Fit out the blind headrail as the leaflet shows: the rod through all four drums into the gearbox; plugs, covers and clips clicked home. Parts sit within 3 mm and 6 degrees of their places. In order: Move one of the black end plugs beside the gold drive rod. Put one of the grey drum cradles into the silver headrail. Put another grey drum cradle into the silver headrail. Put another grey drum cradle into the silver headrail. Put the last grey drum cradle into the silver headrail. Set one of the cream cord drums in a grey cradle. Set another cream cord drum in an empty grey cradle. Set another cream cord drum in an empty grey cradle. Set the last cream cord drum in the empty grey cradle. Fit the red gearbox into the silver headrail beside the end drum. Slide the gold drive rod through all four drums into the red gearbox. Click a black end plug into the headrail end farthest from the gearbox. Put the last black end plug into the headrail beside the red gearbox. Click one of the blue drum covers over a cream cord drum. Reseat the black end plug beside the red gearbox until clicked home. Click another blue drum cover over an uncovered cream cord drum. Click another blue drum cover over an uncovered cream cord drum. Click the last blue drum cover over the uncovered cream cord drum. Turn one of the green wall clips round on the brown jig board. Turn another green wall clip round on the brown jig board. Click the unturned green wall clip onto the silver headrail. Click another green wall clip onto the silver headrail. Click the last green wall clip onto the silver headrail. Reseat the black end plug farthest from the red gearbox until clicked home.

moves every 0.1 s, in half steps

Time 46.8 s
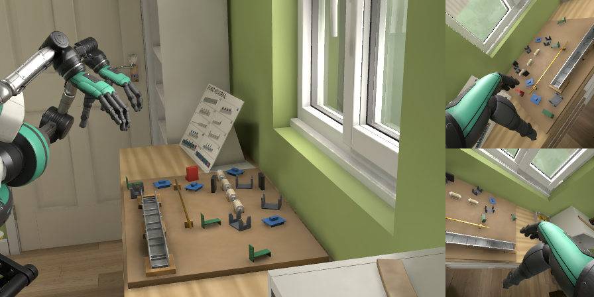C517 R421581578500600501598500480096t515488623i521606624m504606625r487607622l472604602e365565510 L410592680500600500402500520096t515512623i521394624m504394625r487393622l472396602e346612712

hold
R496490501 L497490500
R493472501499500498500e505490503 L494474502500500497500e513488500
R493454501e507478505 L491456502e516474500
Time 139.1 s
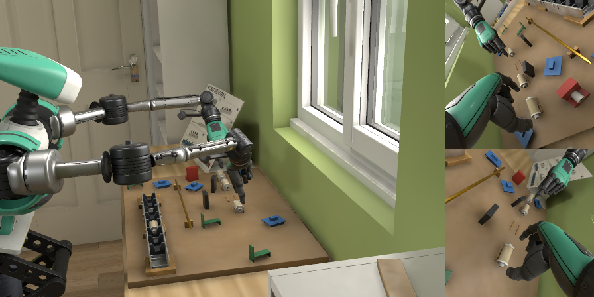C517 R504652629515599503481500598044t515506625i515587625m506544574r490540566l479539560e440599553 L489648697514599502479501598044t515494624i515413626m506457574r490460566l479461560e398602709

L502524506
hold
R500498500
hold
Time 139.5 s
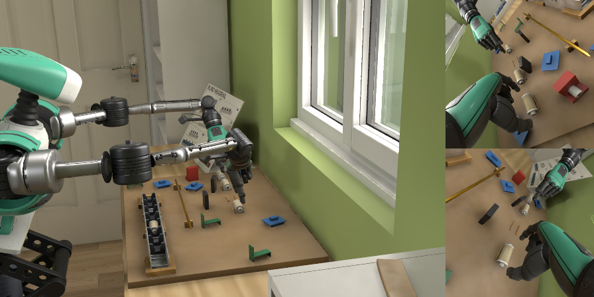C517 R504652630515599503481500598044t515506625i515587625m506544574r490540566l479539560e440599553 L489651698515599503479500598044t515494624i515413626m506457574r490460566l479461560e399603709

hold
hold
hold
R499498498
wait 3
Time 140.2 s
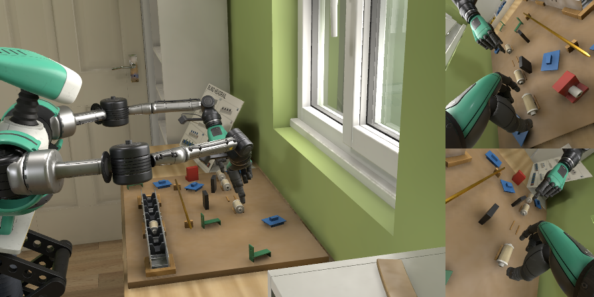C517 R504652629515599503481500598044t515506625i515587625m506544574r490540566l479539560e440599553 L489651698515599503478500598044t515494624i515413626m506457574r490460566l479461560e399603709

L500504497500502500500
L502510496500504500500
L502518496
L500524497500502500500
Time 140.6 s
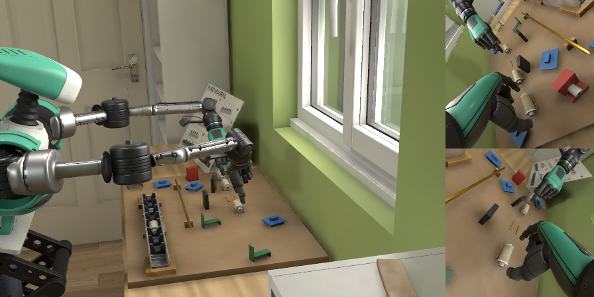C517 R504652629515599503481500598044t515506625i515587625m506544574r490540566l479539560e440599553 L490654697515599503480500598044t515494624i515413626m506457574r490460566l479461560e400604708

L499524498
L499522498
L500516500
L500510500
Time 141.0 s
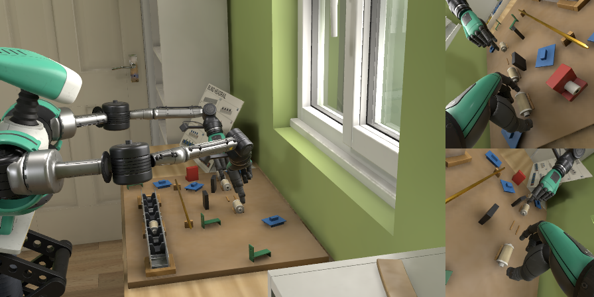C517 R504652629515599503481500598044t515506625i515587625m506544574r490540566l479539560e440599553 L490658697514599503481500598044t515494624i515413626m506457574r490460566l479461560e400606708

hold
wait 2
Lt500496500i500504500
hold
Lt500496500i500504500
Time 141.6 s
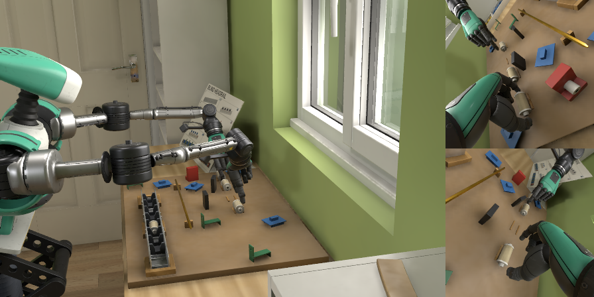C517 R504652629515599503481500598044t515506625i515587625m506544574r490540566l479539560e440599553 L490659697515599503481500598039t515491624i515416626m506457574r490460566l479461560e400607708

Lt500496500i500504500
Li500505500
Lt500497500i500505500
Lt501497500i500505500
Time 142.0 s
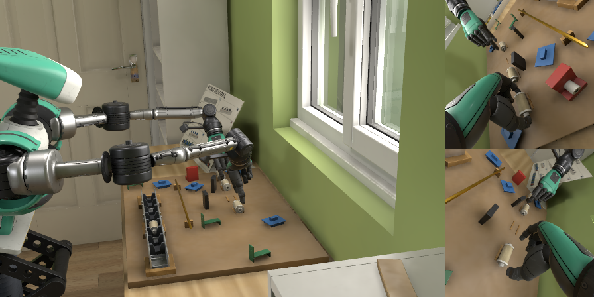C517 R504652629515599503481500598044t515506625i515587625m506544574r490540566l479539560e440599553 L490659697515599503481500598034t515488624i515420626m506457574r490460566l479461560e400607708

Li500503500
Lt501493499i501506499m500500498r500500498l500499498
Lt500489499i501511499m500500497r500500497l500500497
Lm500500497r500500497l501500497
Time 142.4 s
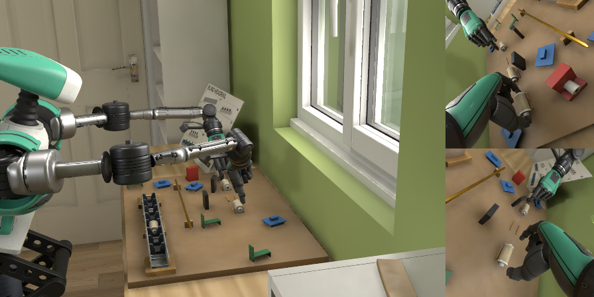C517 R504652629515599503481500598044t515506625i515587625m506544574r490540566l479539560e440599553 L490659697515599503481500598033t515487624i515421625m506456572r490460564l479461558e400607707

Lt500488499i501513499m500500497r500500497l501500497
Li501512498m500500497r500500497
Lm500500497r500500497l500500498
L500484500m500500497r500500497l500500498
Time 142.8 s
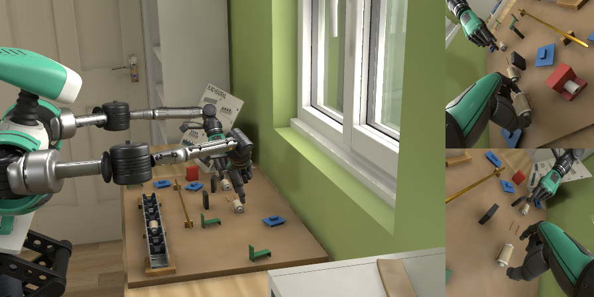C517 R504652629515599503481500598044t515506625i515587625m506544574r490540566l479539560e440599553 L490658697514599503481500598032t515487624i515422625m506456568r490460560l479461555e400607707

L500458500
L498442497m500500497r500499497l500499498
R499498498 L495442494
L484446482m500500497l500499498e480470520
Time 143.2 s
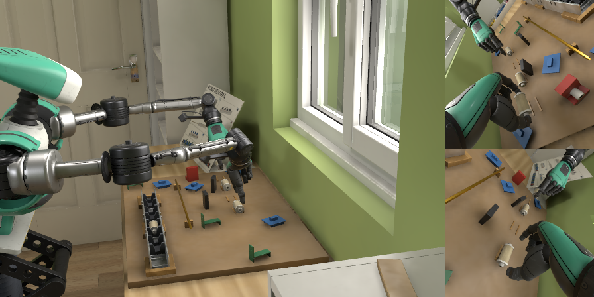C517 R504652629515599503481500598044t515506625i515587625m506544574r490540566l479539560e440599553 L489647696515599503481500598032t515487624i515422625m506456565r490459557l479460552e399603708

L465446462503500500500m500499498r499499499
L444458439506500501500
L428476422507500502500
L421492412505500503500m500499499r500498499l500499499
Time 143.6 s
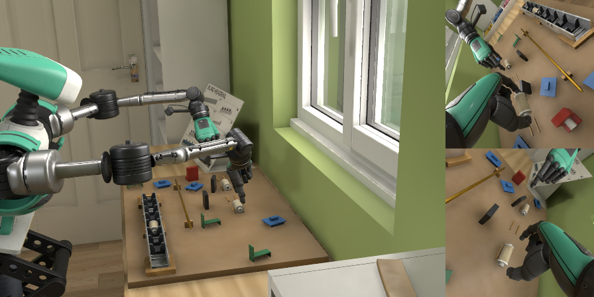C517 R504652629515599503481500598044t515506625i515587625m506544574r490540566l479539560e441599553 L477640683514599508480495598033t515487624i515422625m506455563r490459557l478459551e389598718

L418498409505500503500e448490531
L417500408505500503500e457488523
L417498408504500502500e464490518
L418500409504500502500e476492511
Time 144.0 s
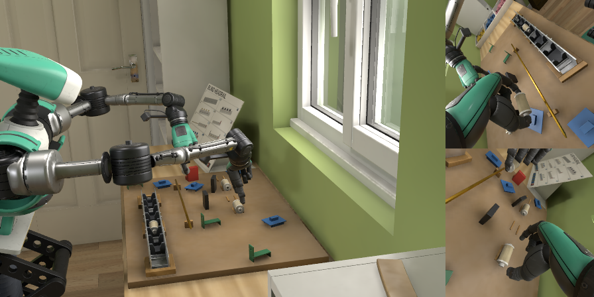C517 R504652629515599503481500598044t515506625i515587625m506544574r490540566l479539560e441599553 L459640664513598512480490598033t515487624i515422625m506455562r490457556l478458550e379596723

L418498409507500502500
L417498410507502502500
L419498411505502503500
L428506422505500503500
